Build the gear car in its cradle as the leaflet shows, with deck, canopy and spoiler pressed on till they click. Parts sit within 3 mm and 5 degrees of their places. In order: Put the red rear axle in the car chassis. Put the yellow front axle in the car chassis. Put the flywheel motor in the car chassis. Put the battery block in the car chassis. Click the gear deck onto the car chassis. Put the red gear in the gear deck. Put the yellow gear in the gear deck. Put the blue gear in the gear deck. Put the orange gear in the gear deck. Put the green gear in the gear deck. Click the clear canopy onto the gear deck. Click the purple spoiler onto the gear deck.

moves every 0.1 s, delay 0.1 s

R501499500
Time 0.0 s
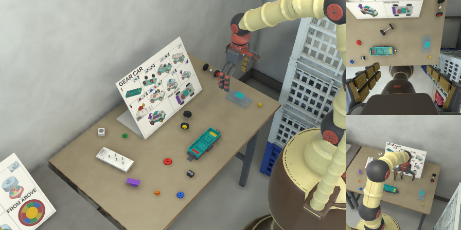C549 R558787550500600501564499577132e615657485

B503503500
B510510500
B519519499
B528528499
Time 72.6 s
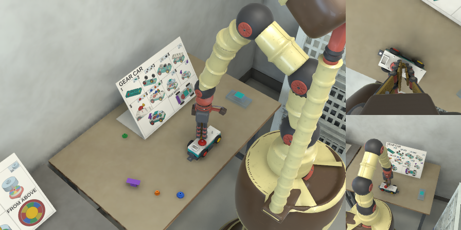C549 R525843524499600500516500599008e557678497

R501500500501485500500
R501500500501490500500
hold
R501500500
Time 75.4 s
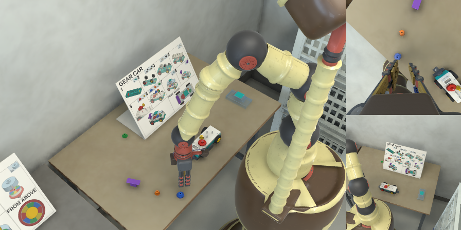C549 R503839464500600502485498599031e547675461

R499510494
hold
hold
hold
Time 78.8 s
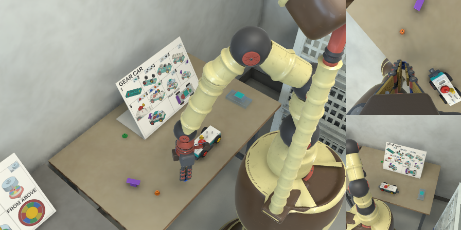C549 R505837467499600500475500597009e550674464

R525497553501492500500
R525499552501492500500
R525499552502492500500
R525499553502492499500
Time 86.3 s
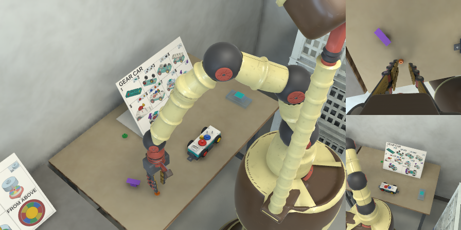C549 R479844462500600500578500562032e532685461

R498503496500512500500
R498509496500513500500
R499513497500509500500
R500516499
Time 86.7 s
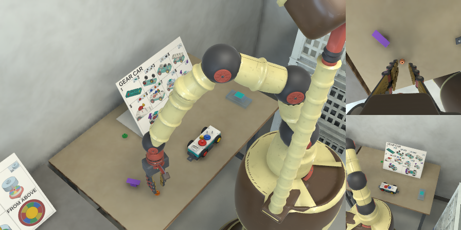C549 R478846461500600500586500552032e531686460

R501517500
R502515500
R501512500
R501506500
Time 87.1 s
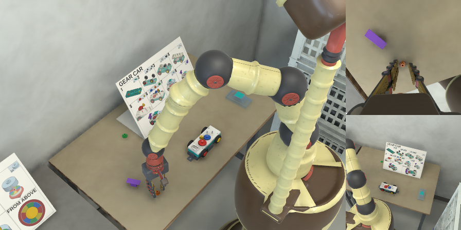C549 R477853461500600500587500549032e526691460

hold
hold
R502498500500500500468
hold
hold
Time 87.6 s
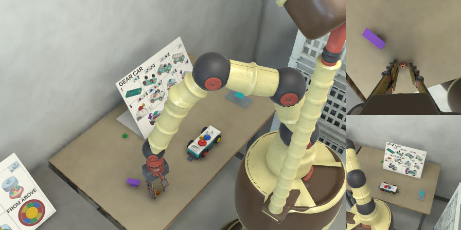C549 R477855461500600500587500549032e525693460

hold
hold
hold
hold
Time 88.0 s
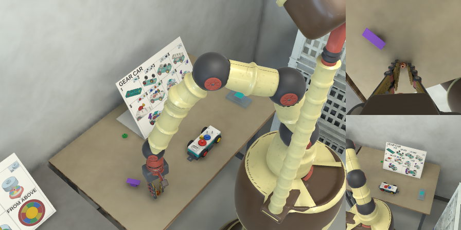C549 R477855461500600500587500549019e525693460

hold
hold
hold
hold
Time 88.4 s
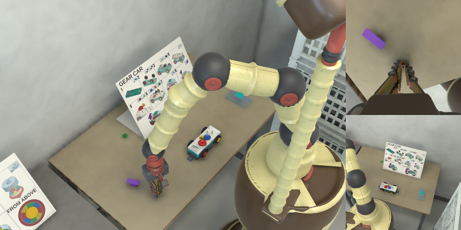C549 R477855461500600500587500549009e525693460

hold
R501497500
R501489500
R502480501500501501500
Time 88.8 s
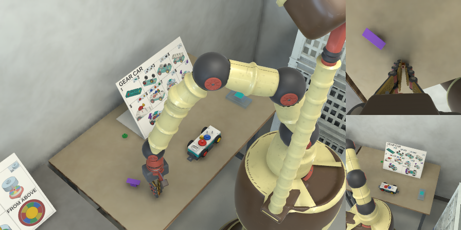C549 R477855461500600500587500549008e525693460

R504468504500506501500
R508461509500511500500
R515461519500515499500
R524468530500517499500
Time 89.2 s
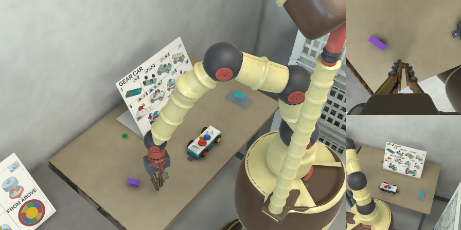C549 R479842463499600500592501540008e533685461

R530480538500518499500
R532489541501518499500
R534496542501518499500
R534499542501518499500
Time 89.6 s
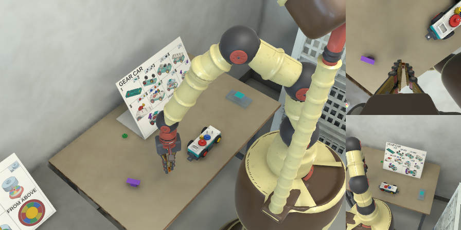C549 R491835478499600499599501516008e543677468

R534499543501519500500
R534499543501519500500
R535499543501518499500
R535499543501518499500
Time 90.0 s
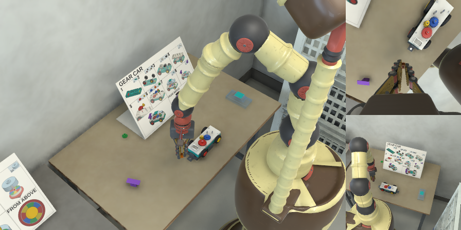C549 R505835495499600499599501490008e551674477

R534499543501519499500
R534499542501519499500
R534500543501518499500
R533500543501518499500
